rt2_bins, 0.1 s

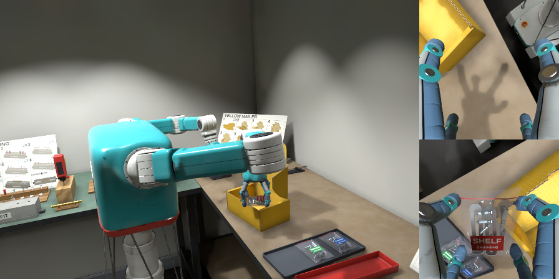R 388 -221 956, 0 0 -100, 97 24 0, 84, tips 0 -51 123, 46 0 123, 0 47 123, -52 0 123. L 383 88 962, 5 -33 -94, -99 -17 1, 126, tips 0 73 123, 73 0 123, 0 -73 123, -73 0 123. Base. Camera -112 -1151 1461, 34 91 -26, 93 -37 -8

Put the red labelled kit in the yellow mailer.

0 129 139 128 128 128 141 114 128 128 128 128 128 129 128 128 128 128 128 128 128 128 128 128 128 128 0 128 128 128 128 128 128 128 128 128 128 128 128 128 128 128
